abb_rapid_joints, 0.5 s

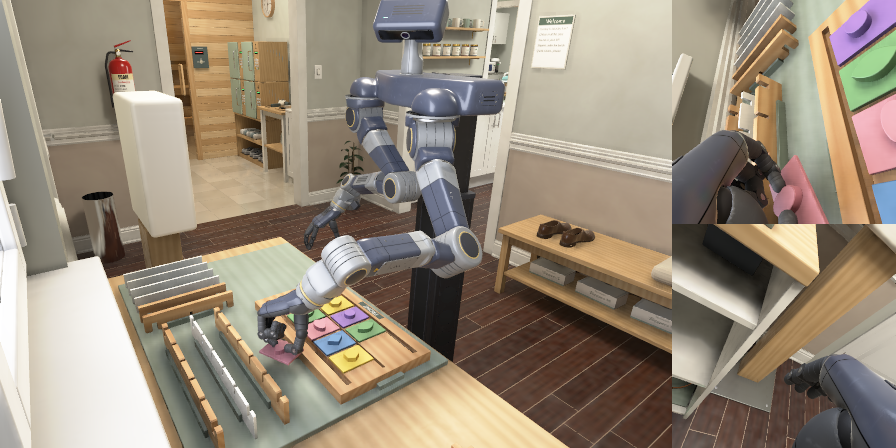R joints 84 -50 -3 122 37 -70 -94, 212 -240 786, 0 0 -100, 100 0 0, 96, tips 15 -12 123, 21 106 124, 4 106 125, -13 107 122, -28 104 102. L joints 72 51 -56 68 72 -73 -80, 530 466 912, 25 20 -95, -62 78 0, 9, tips 18 -29 106, 18 -62 109, 6 -44 67, -10 -41 60, -21 -41 55. Torso joints 623. Base. Camera 656 1145 1448, -31 -87 -37, -94 33 1
T_ROB_R: MoveAbsJ [84.1,-50.3,-3.1,122.2,36.5,-70.4,-94.2], vmax, fine, tool0;
T_ROB_R: g_MoveTo 96.0;
T_ROB_R: Set_thumb [15.0,-12.1,123.1];
T_ROB_R: Set_index [21.1,105.7,124.2];
T_ROB_R: Set_middle [3.9,106.3,125.3];
T_ROB_R: Set_ring [-12.5,106.7,121.6];
T_ROB_R: Set_little [-28.1,104.4,102.2];
T_ROB_L: MoveAbsJ [71.6,51.3,-55.9,68.2,71.9,-72.5,-80.2], vmax, fine, tool0;
T_ROB_L: g_MoveTo 8.6;
T_ROB_L: Set_thumb [17.6,-29.3,106.3];
T_ROB_L: Set_index [18.2,-62.0,108.5];
T_ROB_L: Set_middle [6.4,-43.8,67.1];
T_ROB_L: Set_ring [-10.2,-40.8,60.3];
T_ROB_L: Set_little [-21.3,-40.6,54.6];
Set_torso [623.0];
Set_base [0.0,0.0,0.0];

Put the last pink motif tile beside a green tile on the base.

T_ROB_R: MoveAbsJ [84.1,-50.3,-3.2,122.0,36.5,-70.3,-94.2], vmax, fine, tool0;
T_ROB_L: MoveAbsJ [86.5,41.8,-59.5,91.0,55.2,-73.0,-54.9], vmax, fine, tool0;
T_ROB_L: g_MoveTo 5.1;
T_ROB_L: Set_thumb [17.3,-31.0,105.5];
T_ROB_L: Set_index [18.1,-59.0,106.6];
T_ROB_L: Set_middle [6.4,-43.8,66.9];
T_ROB_L: Set_ring [-10.5,-41.1,60.3];
T_ROB_L: Set_little [-20.9,-39.9,54.9];
Set_base [-0.2,0.0,0.0];
